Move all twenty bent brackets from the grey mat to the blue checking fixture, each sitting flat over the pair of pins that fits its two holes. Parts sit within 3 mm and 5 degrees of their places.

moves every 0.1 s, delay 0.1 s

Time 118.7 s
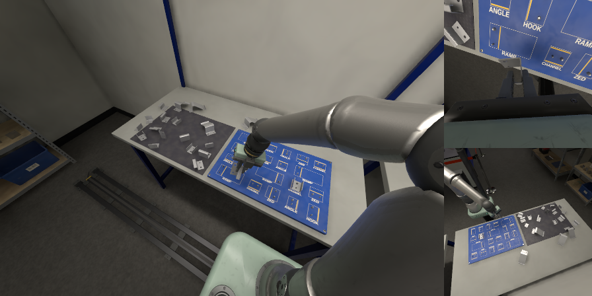C549 R527634331474596490595524482015e561522269

R558499474479505502500
R559500474479505502500
R559501473479505502500
R559501473480504501500
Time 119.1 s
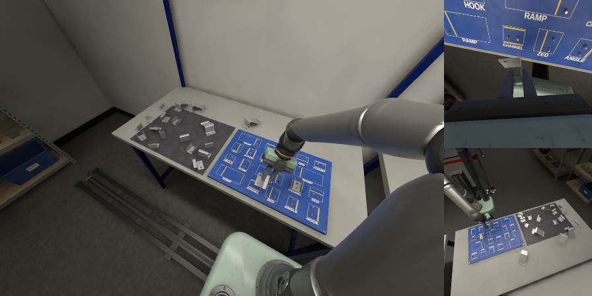C549 R552634320468587463592520468015e571525273

R559502474481503500500
R559504475481503500500e533518513
R559507475482503500500
R558510475484503499500
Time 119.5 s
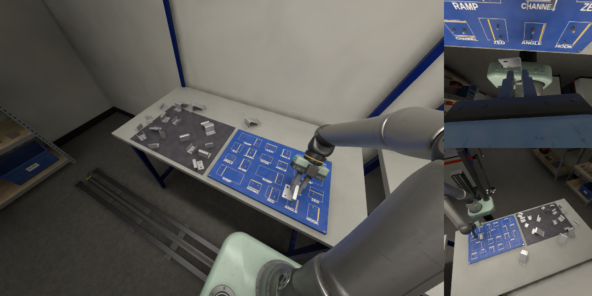C549 R578635310465574442590511458015e584532278

R551515478486502499500
R542521482489501499500
R528523488492500499500
R513521494495500499500
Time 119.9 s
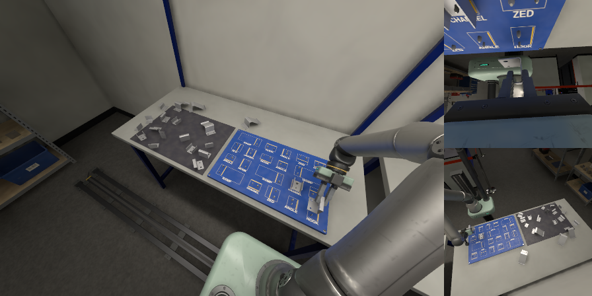C549 R598642301463562431589502454015e596542284

R505514498
hold
hold
hold
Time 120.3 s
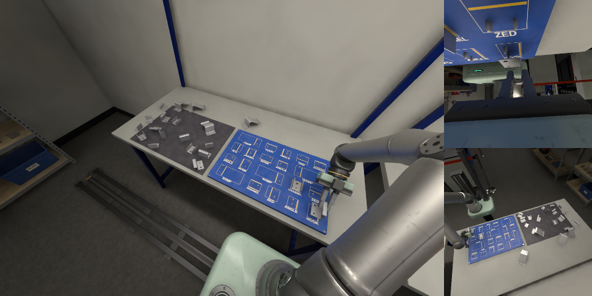C549 R601647300463560429589500454015e597544286

R500506500
R500512501
R500512501
R500510500
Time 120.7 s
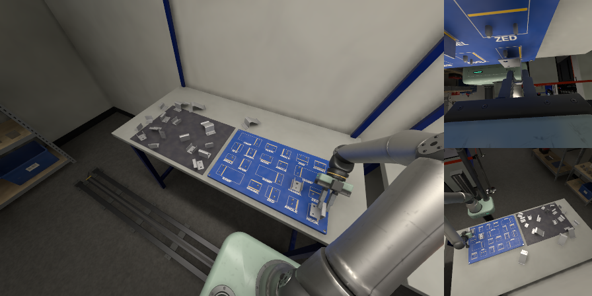C549 R600650301464560429589500454015e599547288

R500507500
R500506500
hold
R500501500
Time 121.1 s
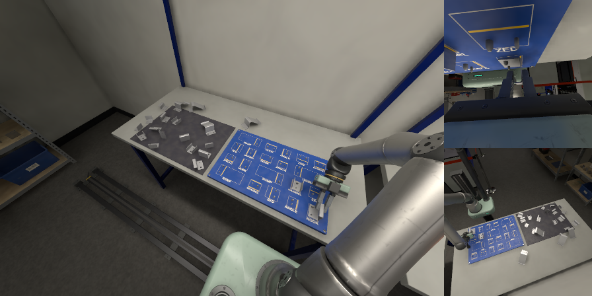C549 R601653301464560429589500454015e600548289

hold
hold
R500500500500500500512
hold
hold
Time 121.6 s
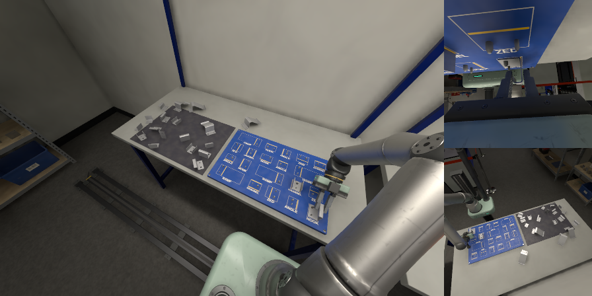C549 R601653301464560429589500454027e600548289

hold
R502496504
R506488510
R507478519501500500500
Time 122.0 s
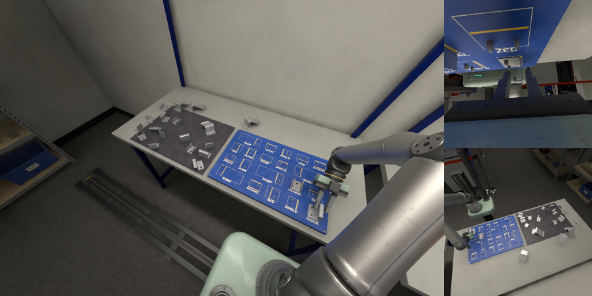C549 R602651303464560429589500454027e599548289

R507468528502499499500
R493469527505499498500
R469480517509499497500e479477488
R455491507511498497493
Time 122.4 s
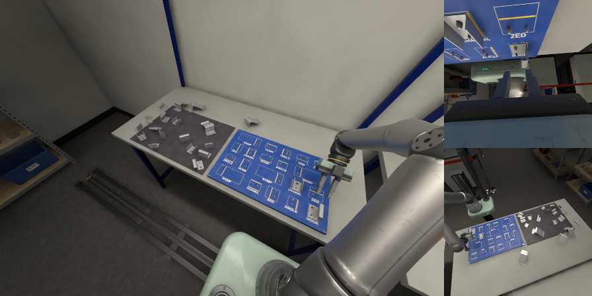C549 R597639313466567434590501455027e593541287

R455498502510498497500
R463501501507499498500
R474501500504500499500
R485501499
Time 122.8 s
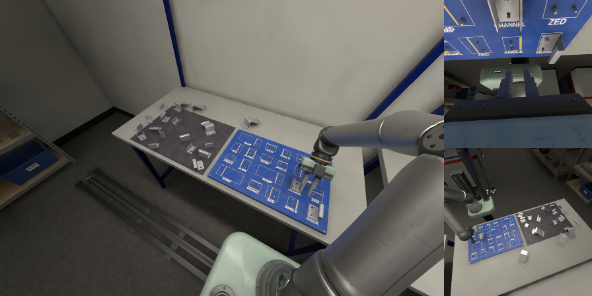C549 R580639313470575441591503458020e584534282

R494500499
hold
hold
R500500500 B500502500
B500506500
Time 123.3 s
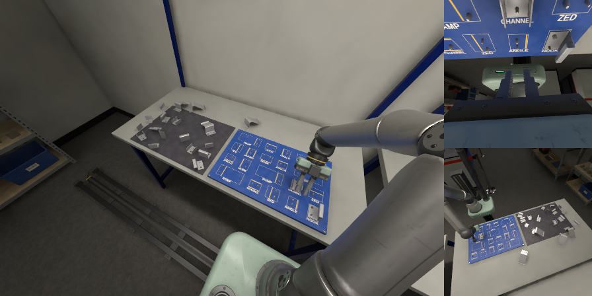C549 R579639313470575441590503457020e583533282

B500513500
B500521500
B500528501
B500534501
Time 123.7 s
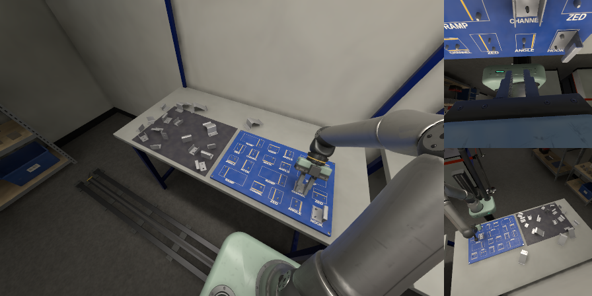C549 R579639313470575442590503457020e581533283

B500540500
B500546500
B500551501
B500555501
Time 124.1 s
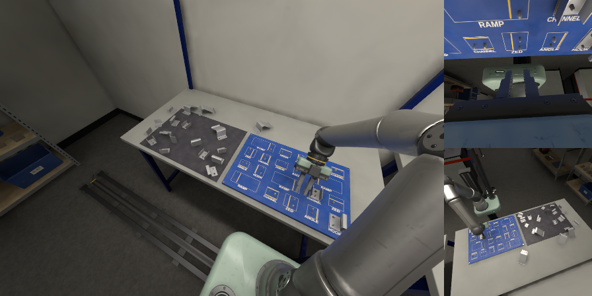C549 R579639313470575442590503457020e580534283

B500559501
B500563501
B500566501
B501567501
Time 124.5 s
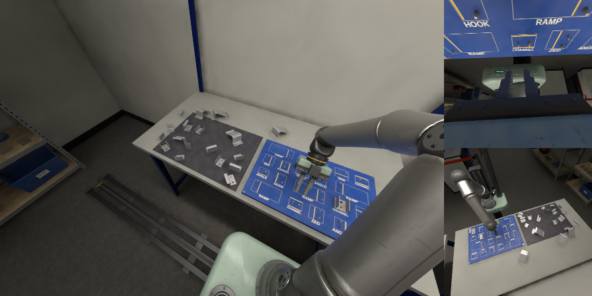C549 R579639313470575441590503457020e580533284

B501569501
B500570501
B500570501
B500569501
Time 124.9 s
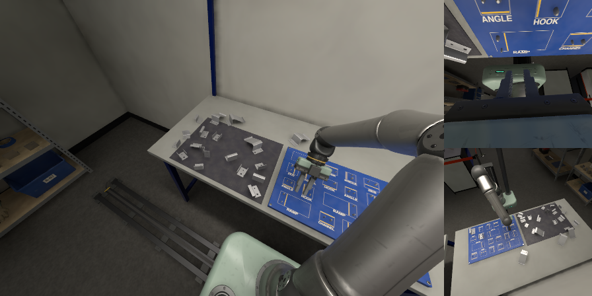C549 R579639313470575441590503457020e580533284

B501567501
B501565501
B500563500
B501560500
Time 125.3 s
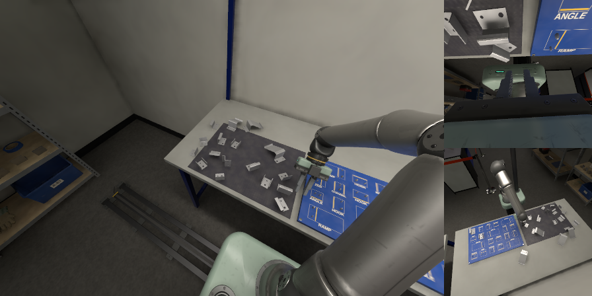C549 R579639313470575441590503457020e580533283

B501555501
B500550501
B500545501
B501540501
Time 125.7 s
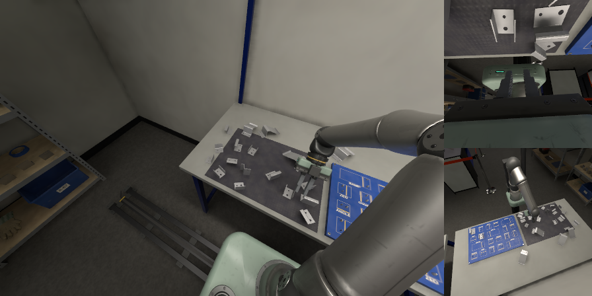C549 R579639313470575441590503457020e581533283

B501534500
B500528500
B500521500
B500514500
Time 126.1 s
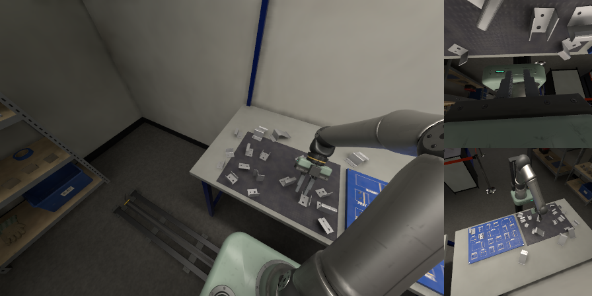C549 R579639313470575441590503457020e582533282

B500507500
hold
hold
hold
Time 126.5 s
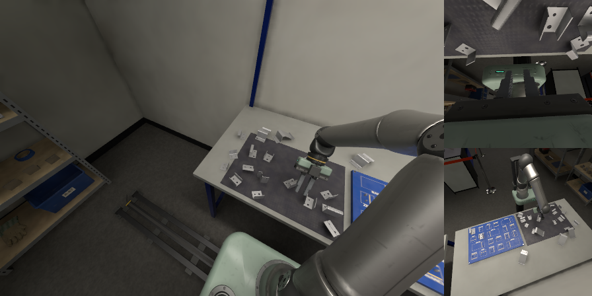C549 R579639313470575441590503457020e583533282

hold
R490500506502500499500
R478501513504499499500
R466502520507499497500
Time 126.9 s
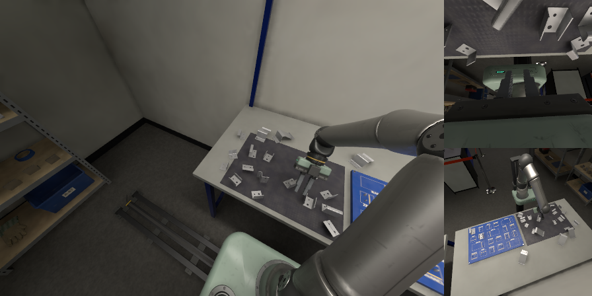C549 R576639315470577443591503458020e581533282

R458503527510499496500
R452503530513498495500
R451503531515497494500
R451503531516497493500
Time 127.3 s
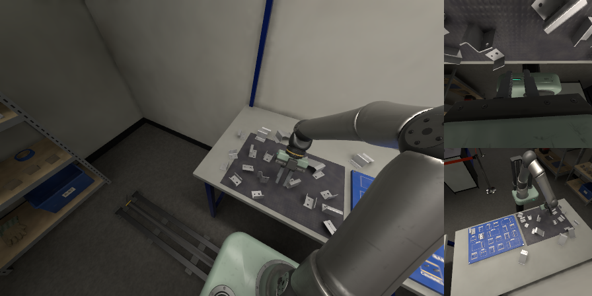C549 R559640325476585454592504460020e574531283

R451503532516497493500
R451503533516497493500
R451502533516497493500
R451503532516498494500
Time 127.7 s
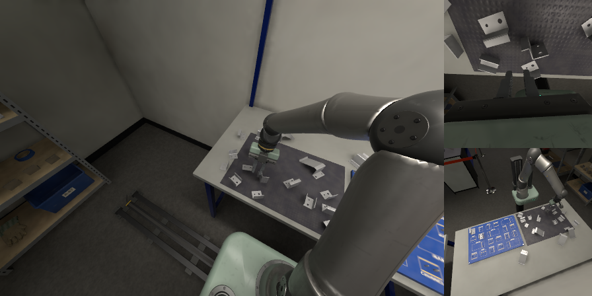C549 R534642340489597478594503467020e559529286

R453504531514498494500
R457504528511498494500
R463505524509498496500
R476508516506499498500
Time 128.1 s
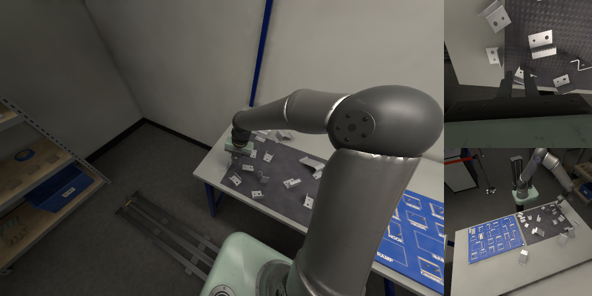C549 R513643353498600496595501470020e548532291

R487510508e495507511
R495506504e500504506
R499502501501500500500e500501501
hold
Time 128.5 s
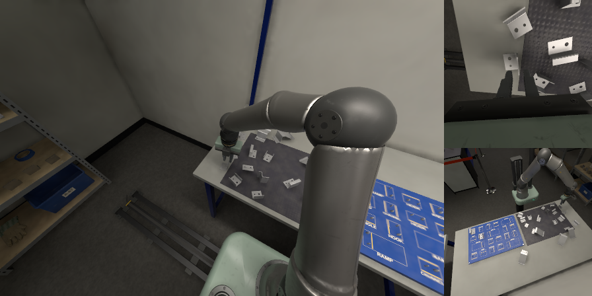C549 R508646357499600500596501471020e547534294

hold
R501515500
R501530500
R501532501499499499500
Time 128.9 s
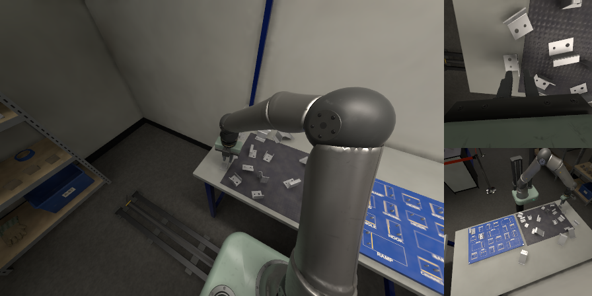C549 R508651356499600500596501471020e546536298

R501525501
R500514500
hold
hold
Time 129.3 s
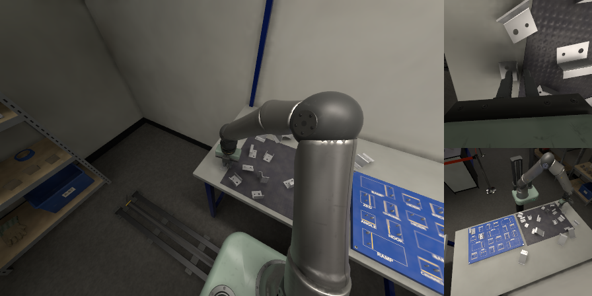C549 R508660356500600500596500472020e545540302

R500500500500500500480
R500500500
hold
hold
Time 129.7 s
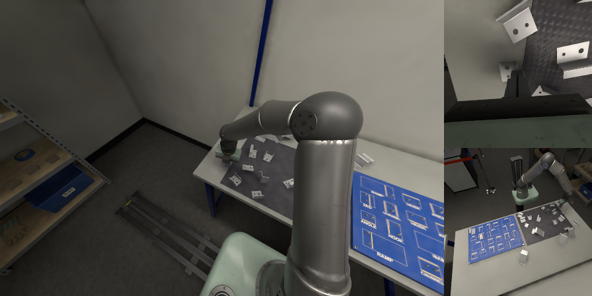C549 R508660356500600500596500472001e545539302

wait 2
R503486499
R508472496500501500500
R523466487
R538467478500501500500
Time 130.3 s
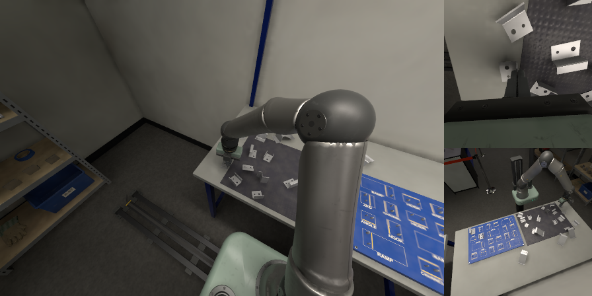C549 R511652355500600500596500471001e548533294

R549473472
R553482469500501500500
R555489469
R556492468499501500500
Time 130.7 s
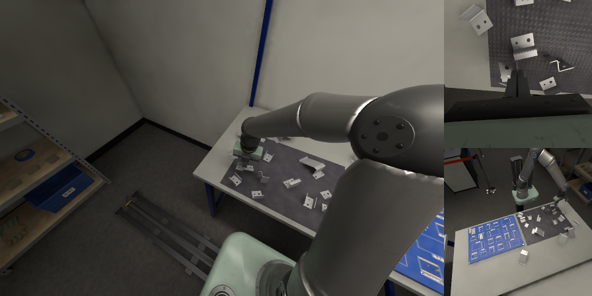C549 R533641343500600501595500470001e555523274

R557495468499502500500
R557498468
R557499468500502500500
R557500469
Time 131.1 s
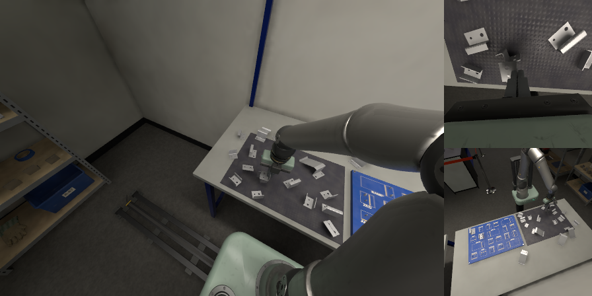C549 R559639329499600500595501468001e557519261

R557500468499502499500
R556500468
R556500468499501500500
R557500468500502500500
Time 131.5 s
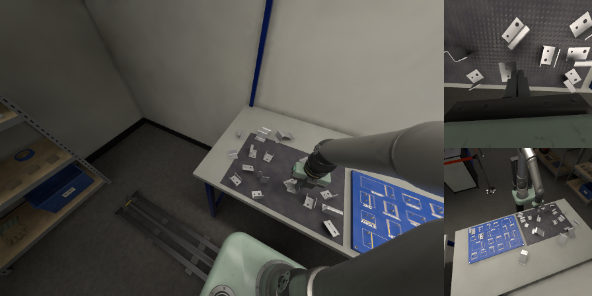C549 R585639315499600500594501465001e560518255

R557500468500502499500
R556500468499502499500
R556500468
R557501467500502500500
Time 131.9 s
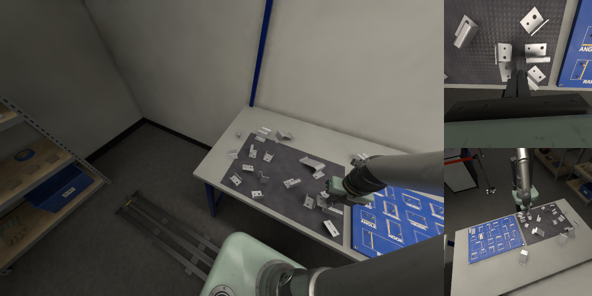C549 R610640301499600500593501462001e566519253

R556500466500502499500
R556500466499502499500e527506496
R555500466
R556501466500502500500
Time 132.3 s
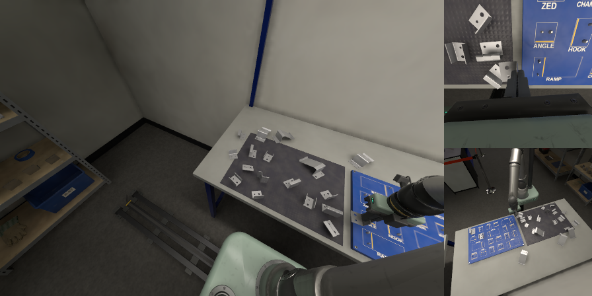C549 R633639288499600500592500460001e575521253

R555501467
R555500466500502499500
R555500465
R554500466500501499500
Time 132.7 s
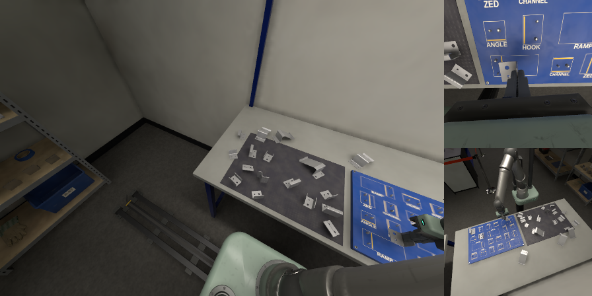C549 R661640271499600500590501457001e593528250

R555501465499502500500
R555501465
R555502466500501499500
R555503466500502499500
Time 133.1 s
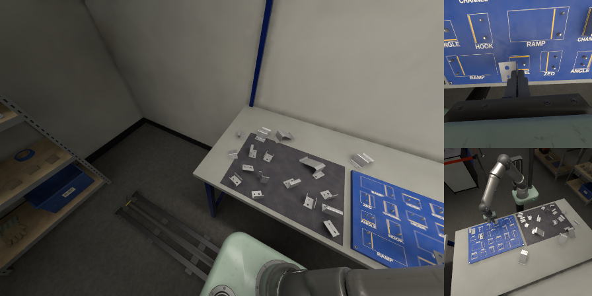C549 R686640256499600499590501456001e610539246

R555505466
R554508467500501499500
R549511469
R542514474500501499500
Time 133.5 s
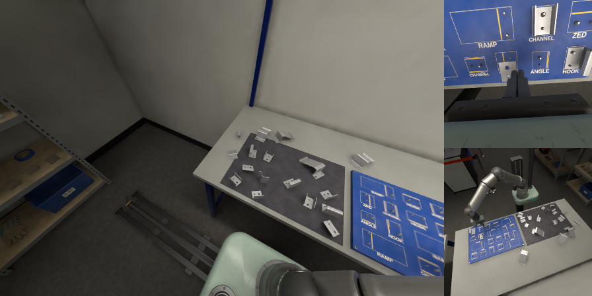C549 R710643241499600499589501454001e627557240

R528517484
R514518492
R505511498
R502504500
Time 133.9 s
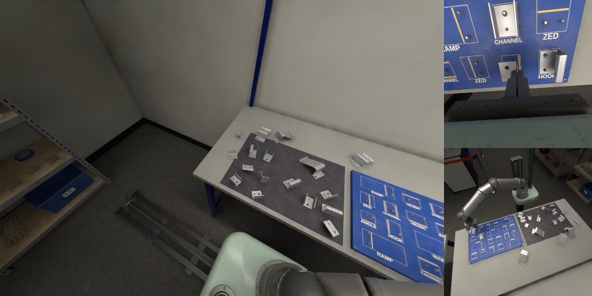C549 R721650234499600499588500453001e634568238

hold
hold
hold
R500504501
R500509501
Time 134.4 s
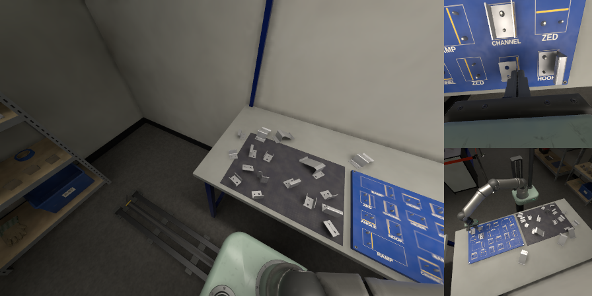C549 R721650235500600499588500453001e634569238

R500510501
R500509500
R500508500
R500507500
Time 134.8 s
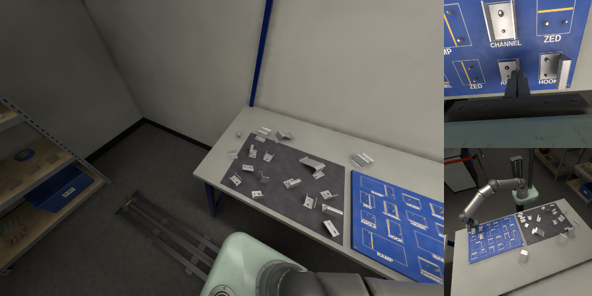C549 R721655235500600499588500453001e635570238

hold
hold
hold
R500500500500500500512
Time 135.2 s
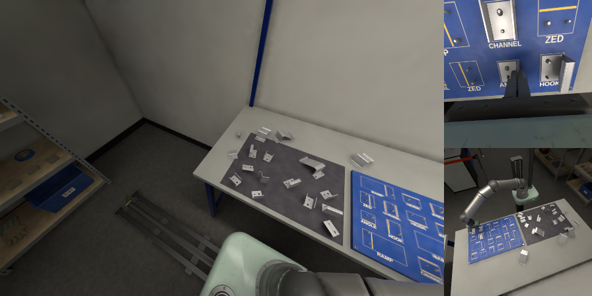C549 R721656235500600499588500453001e635570238

hold
hold
hold
R500493500
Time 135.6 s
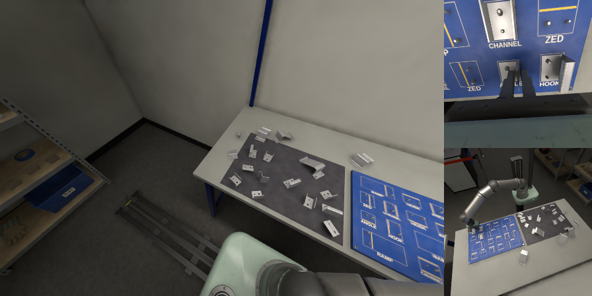C549 R721656235500600499588500453013e635570238

R500479500
R495466505
R486459513
R474464524
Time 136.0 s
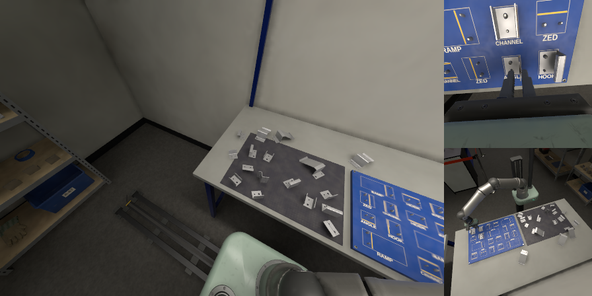C549 R718643238500600499588500453013e630562240

R462479535500501500500
R455492542500501501540
R452499543500501501540
R452501543500501500528
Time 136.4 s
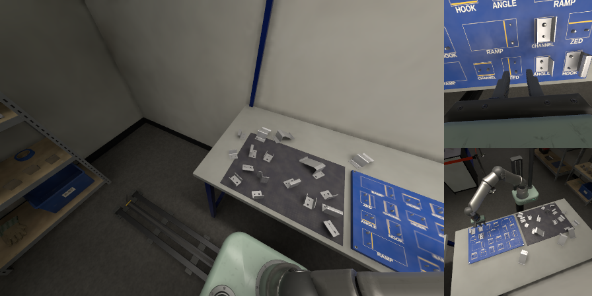C549 R699637255500600499588500452053e615544247

R452501543
R453502543
R453503543500501501500
R453502544
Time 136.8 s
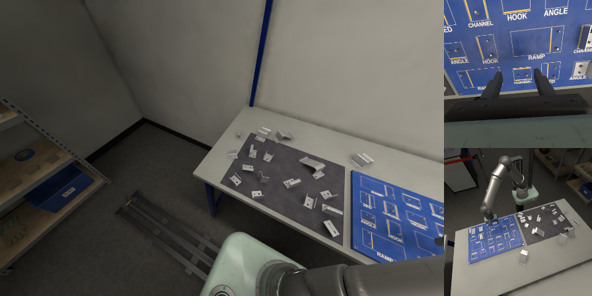C549 R677638274500600499587499451058e601534254

R453502543
R453502543500501500500
R452502543
R452502543501501501500
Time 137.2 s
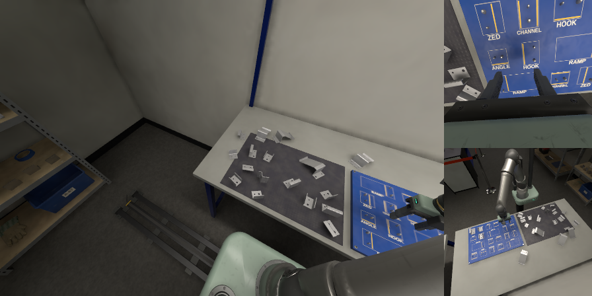C549 R656639293501600499587499450058e589528260

R453502543
R453502543
R452502543500501500500
R453502543
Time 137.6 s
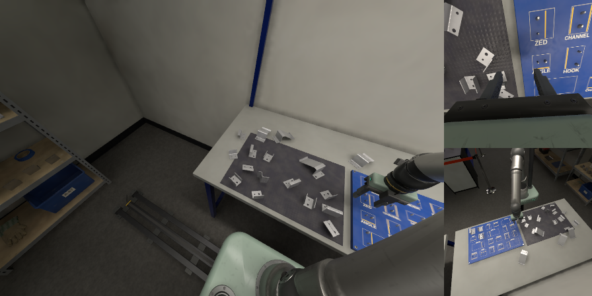C549 R634640312500600500586500449058e580525265

R453502543
R453502543500501501500
R452502543
R453503544501501500500e492503516
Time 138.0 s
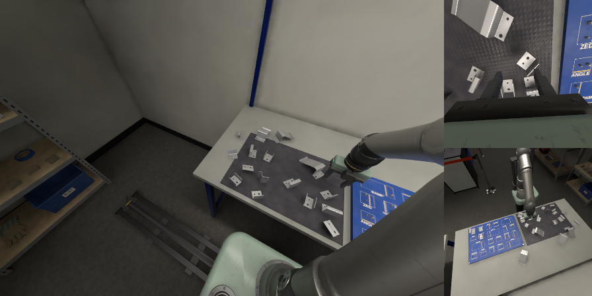C549 R612641331500600499585500448058e574526271

R453502543
R453502543
R452503543
R453503544500501500500
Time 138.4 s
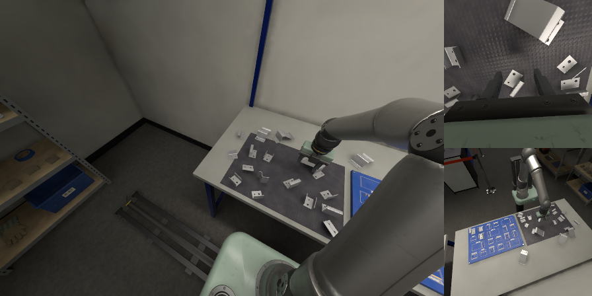C549 R590642350500600500585500447058e569528281

R453503543
R455504541
R459504537
R468506530
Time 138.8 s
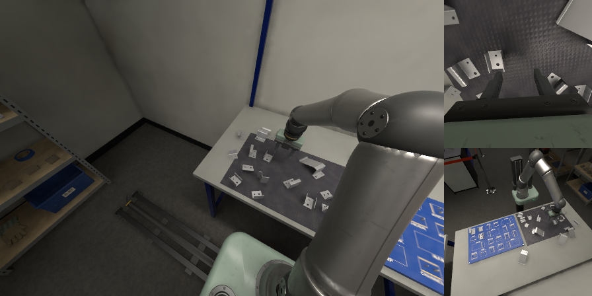C549 R570644368501600500584499446058e564534293

R479509519
R489508510
hold
hold
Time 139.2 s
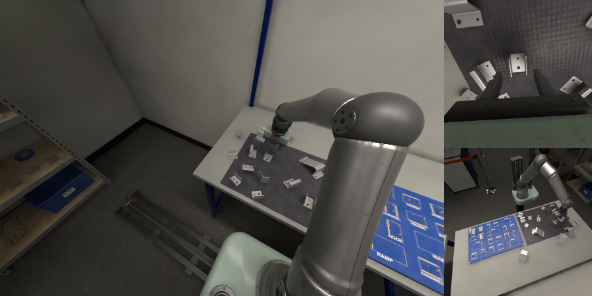C549 R564647373501600500584499446058e562538298

hold
hold
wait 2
R500500500500501500500
hold
